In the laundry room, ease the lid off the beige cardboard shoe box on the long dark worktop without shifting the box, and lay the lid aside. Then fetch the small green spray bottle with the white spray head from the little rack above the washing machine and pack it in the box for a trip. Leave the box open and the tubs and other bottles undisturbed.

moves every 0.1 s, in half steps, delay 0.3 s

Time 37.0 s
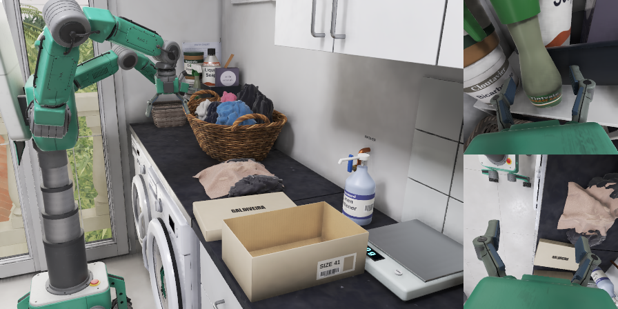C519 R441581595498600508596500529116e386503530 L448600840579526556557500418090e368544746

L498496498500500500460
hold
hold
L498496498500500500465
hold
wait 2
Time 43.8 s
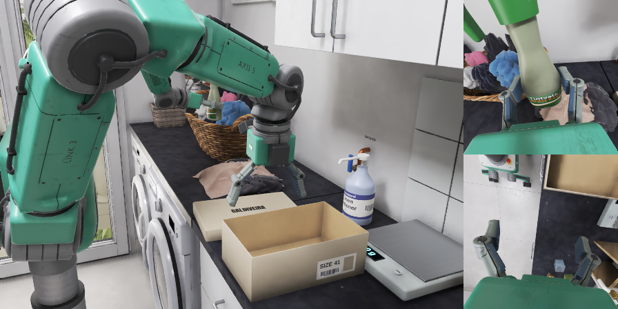C519 R512581420498600508596500528116e456503358 L482577620579526555557500418060e421505532

B500472500
B500477500
B500483500
B500488500
B500494500
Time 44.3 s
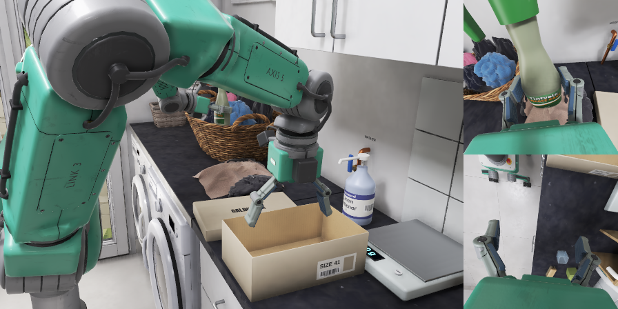C519 R520581402498600508596500528116e464503340 L489576603579526555557501418060e429505514

hold
hold
L500500488498500504500
L506504467495502509500
L514510435490504517500
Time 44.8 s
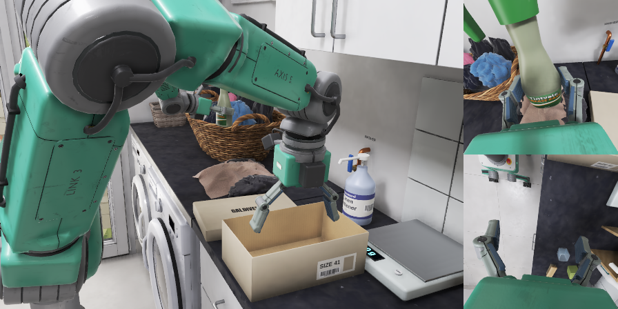C519 R521581399498600508596500528116e466503335 L490577599579526555557500418060e431505509

L519516414485504524500e464476463
L520520402482506530500e446466479
L523522398482508532500e444468493
L523524398480508532500e449474508
L525524398480506532500e452476530
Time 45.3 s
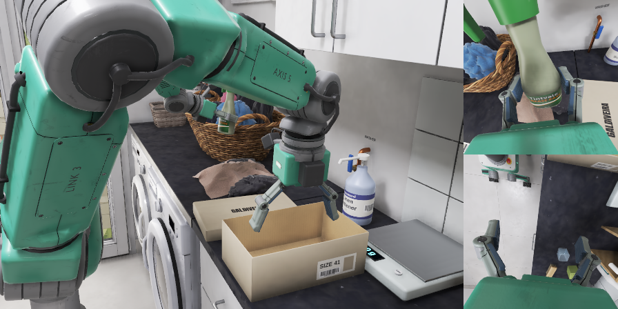C519 R521581399498600508596500528116e466503334 L494581585575543550555501417060e427502501

L525524398480506530500
L523524398480508530500
L523522398480508530500
L523522398480508532500
L523524398478508531500
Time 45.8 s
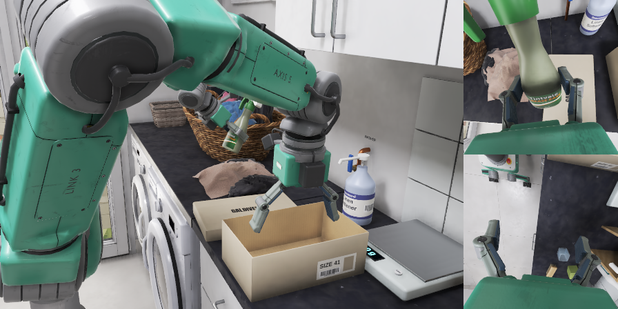C519 R521581398498600508596500528116e466503334 L502589556560572536550502414060e413495503

L523524398478506530500
L523524396480506530500
L523526396480506532500e570542517
L523526398480506532500e576548507
L523524398480506530500e578554502
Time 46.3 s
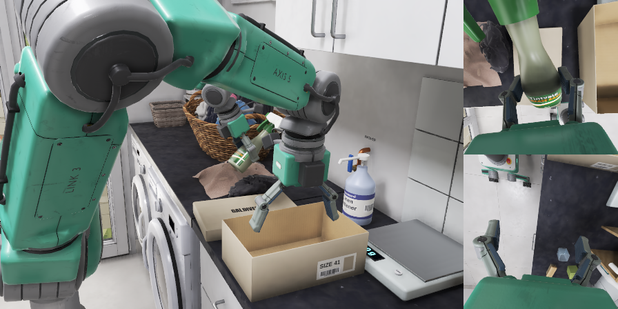C519 R521581399498600508596500528116e466503334 L509596529537591518544500410060e416498521

L523524398480506530500e579560494
L523524398478506530500e581568484
L523524398478506530500
L523522400480506530500
L520520404482506528500
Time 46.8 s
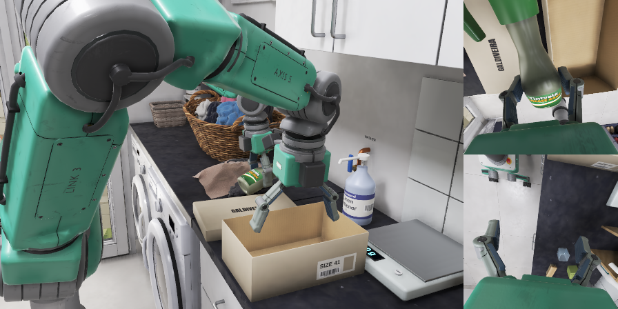C519 R521581398498600508596500528116e466503334 L516603500508600499540496408060e435511522

L517518411483506526500
L512512433488504519500
L507506461493502511500
L500500484496500503500
hold
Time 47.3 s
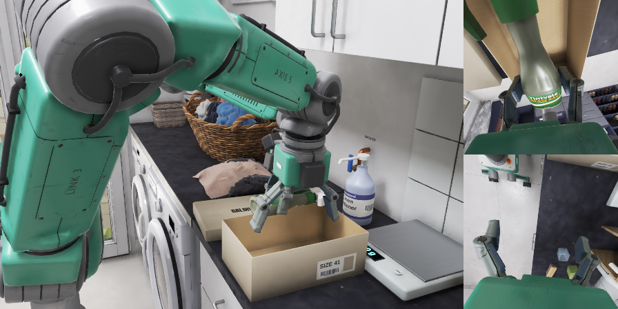C519 R521581398498600508596500528116e466503334 L523610474480596482536491407060e455532513

hold
hold
L498494502
hold
L498502502
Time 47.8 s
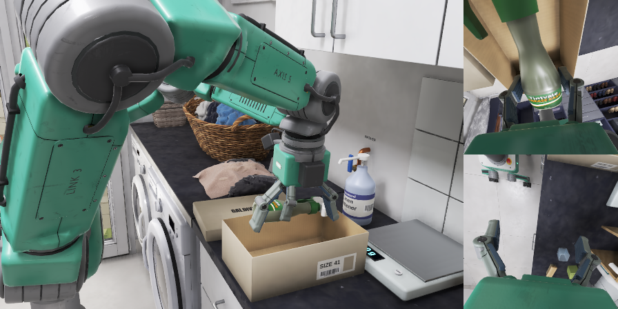C519 R521581399498600508596500528116e466503334 L524611471476595480537489408060e458538510

L498516502
L498540500
L498564500
L498578500
L498584502
L498582502
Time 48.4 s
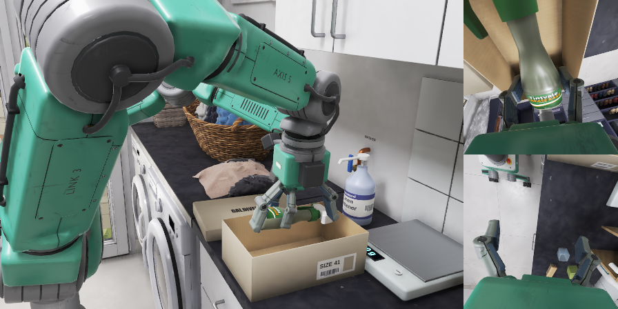C519 R521581399498600508596500528116e466503334 L524618471476595480537490408060e459540510

L498574502
L498558502e516550504
L496538501e511538505
L496520501e506524503
L498508502
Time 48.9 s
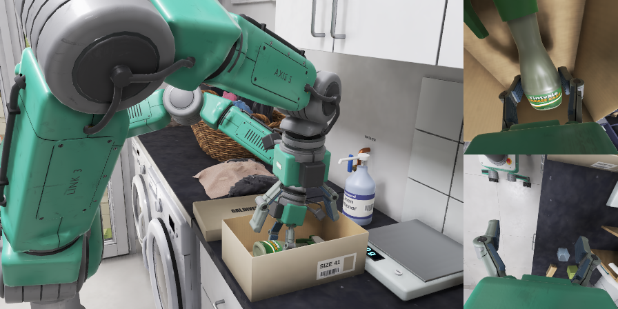C519 R521581398498600508596500528116e466503334 L524641471476595480536490407060e464552510

L496504501
hold
hold
hold
hold
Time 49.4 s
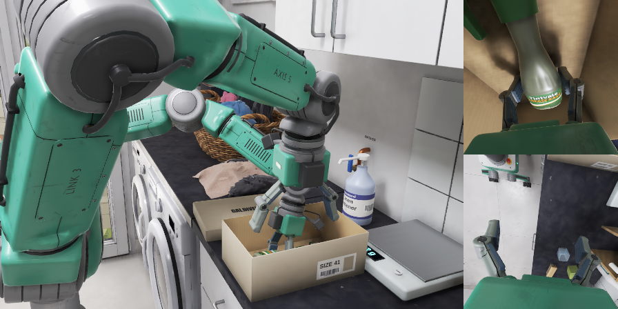C519 R521581398498600508596500528116e466503334 L525646470477595480536490407060e466557511

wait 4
L496496501500500500524
hold
L496496501
hold
hold
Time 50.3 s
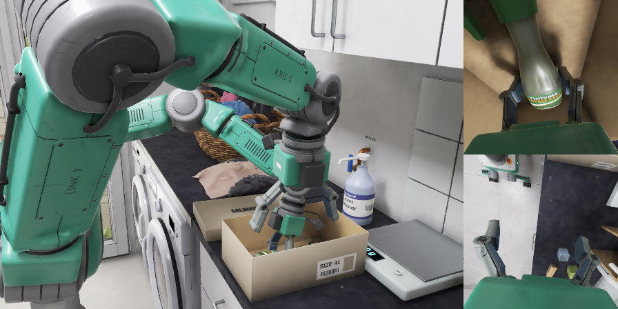C519 R521581398498600508596500528116e466503334 L524646471477595481536490407061e466557511

hold
L496492501
L496482501
L498460502
L498434502
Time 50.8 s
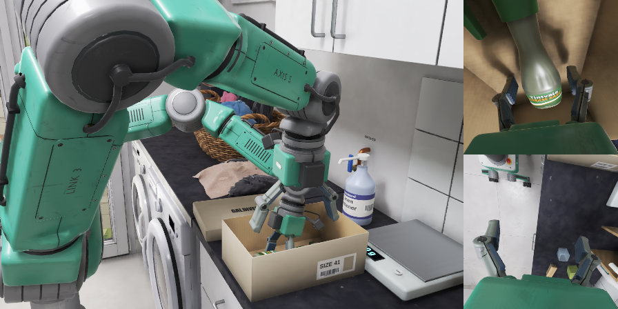C519 R521581398498600508596500528116e466503334 L524646471477595480536490407084e466557511

L498412502
L496398501
L494392499500500500532
L492390499
L486390498
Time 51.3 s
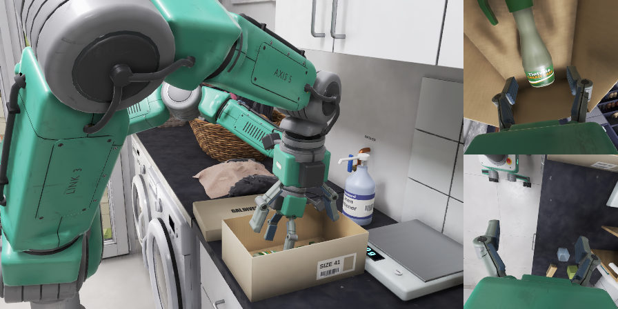C519 R521581398498600508596500528116e466503334 L524631471477595480536490407084e463549512

L478394495
L477414493
L480438496
L486464498
hold
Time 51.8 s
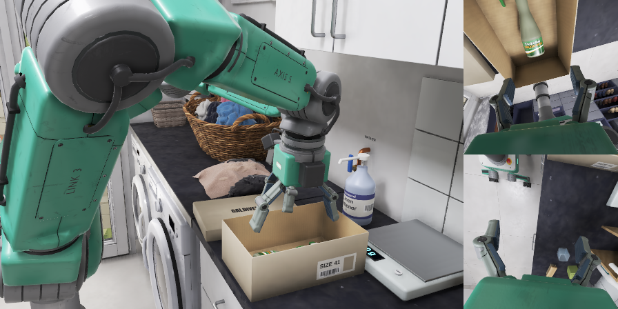C519 R521581398498600508596500528116e466503334 L522602470477595480536490407103e457534512

hold
L498498502
hold
hold
hold
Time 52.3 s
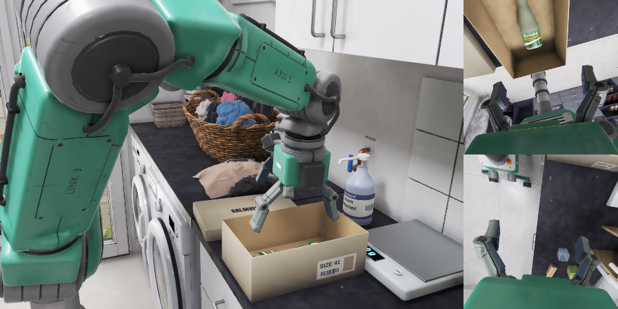C519 R521581398498600508596500528116e466503334 L520596469477595480536490407116e454530512

hold
hold
hold
hold
hold
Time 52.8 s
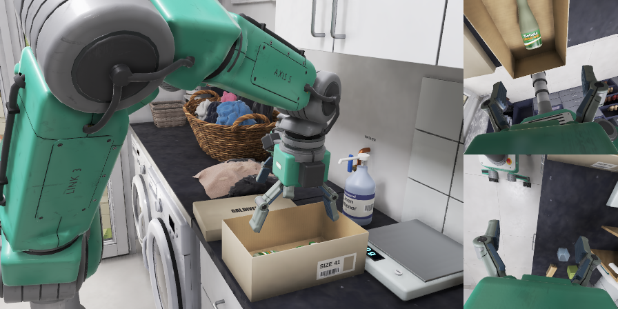C519 R521581398498600508596500528116e466503334 L520596469477595480536490407116e454530512

hold
hold
hold
hold
hold
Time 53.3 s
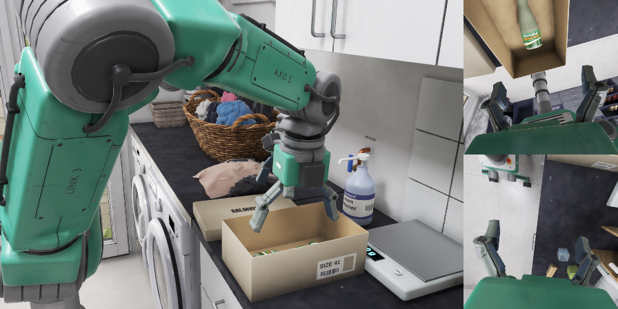C519 R521581398498600508596500528116e466503334 L520596469477595480536490407116e454530512

done
